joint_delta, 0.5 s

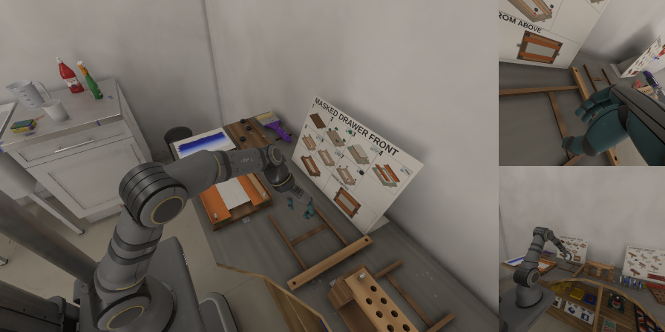R joints -8 28 11 91 -48 60 100, 550 41 101, 0 0 -100, 53 -85 0, 34, tips 12 16 105, 18 63 105, 3 63 105. Torso joints 513. Base. Camera 262 -261 703, 28 65 -71, 89 -44 -5

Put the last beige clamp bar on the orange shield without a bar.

R601628430320564605550501t500500500i500500500m500500500 B500500500
